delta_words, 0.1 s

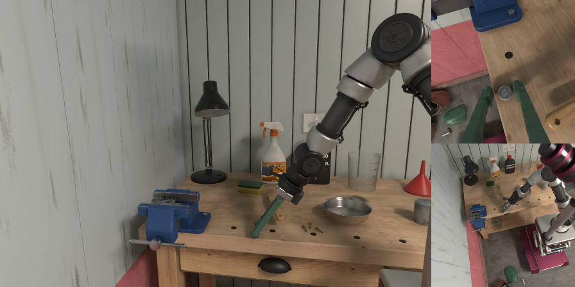R 113 450 861, -49 85 20, 33 -3 94, 37. Camera 1356, -1 22 98, 100 3 0

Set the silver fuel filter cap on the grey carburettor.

R right 1 away 1 tipaway 0 close 4
